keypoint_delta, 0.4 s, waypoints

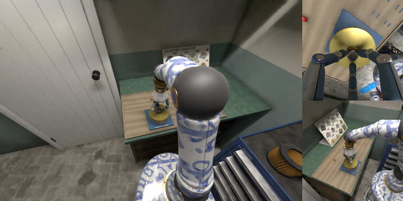R 49 537 443, 1 100 -1, 27 -1 -96, 33, tips 0 -25 146, 21 12 147, -21 13 147. Base. Head -8 47. Camera 645, 0 73 69, 100 0 0

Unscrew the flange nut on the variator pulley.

R499507500504499488497500513t500507500i493496500m506496500 B500500500 E500500
